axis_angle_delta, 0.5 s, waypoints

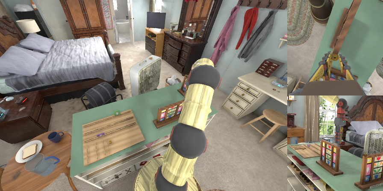R 341 -600 278, 0 1 -100, 99 16 0, 24. Base. Camera 40 132 950, 56 -45 -69, -63 -78 0

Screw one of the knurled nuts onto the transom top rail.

position: 0.0 -0.2 -1.0; rotation: -0.62 -0.79 0.00 0.4; gripper: 0.0
base: 0.0 0.0 0.0
